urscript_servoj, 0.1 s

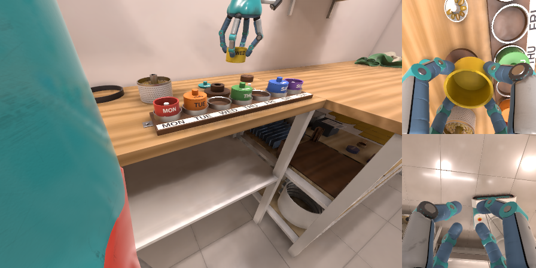R joints 47 129 -74 109 116 -62 -141, 241 -621 103, 1 1 -100, -65 76 0, 30, tips 0 -22 123, 22 0 123, 0 21 123, -22 0 123. L joints 90 75 -83 94 -85 87 -30, 498 397 139, 5 13 -99, 40 -91 -10, 52, tips 0 32 123, 33 0 123, 0 -33 123, -33 0 123. Torso joints 423. Base. Head 54 34. Camera 129 71 174, 49 66 -56, 80 -59 0
servoj([0.8231, 2.2430, -1.2911, 1.9052, 2.0333, -1.0832, -2.4667]) # right
rq_move(195) # right
set_thumb([0.000, -0.022, 0.123]) # right
set_index([0.022, 0.000, 0.123]) # right
set_middle([0.000, 0.021, 0.123]) # right
set_ring([-0.022, 0.000, 0.123]) # right
servoj([1.5621, 1.3168, -1.4493, 1.6350, -1.4756, 1.5201, -0.5267]) # left
rq_move(150) # left
set_thumb([0.000, 0.032, 0.123]) # left
set_index([0.033, 0.000, 0.123]) # left
set_middle([0.000, -0.033, 0.123]) # left
set_ring([-0.033, 0.000, 0.123]) # left
set_torso([0.423])
set_base([0.000, 0.000, 0.0000])
set_head([0.9356, 0.5996])

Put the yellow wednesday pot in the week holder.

servoj([0.8229, 2.2411, -1.2899, 1.9041, 2.0325, -1.0845, -2.4656]) # right
set_index([0.023, 0.000, 0.123]) # right
servoj([1.5618, 1.3154, -1.4494, 1.6330, -1.4757, 1.5198, -0.5276]) # left
rq_move(180) # left
set_thumb([0.000, 0.018, 0.118]) # left
set_index([0.013, 0.000, 0.116]) # left
set_middle([0.000, -0.012, 0.115]) # left
set_ring([-0.012, 0.000, 0.116]) # left
set_base([-0.053, 0.000, -0.0046])
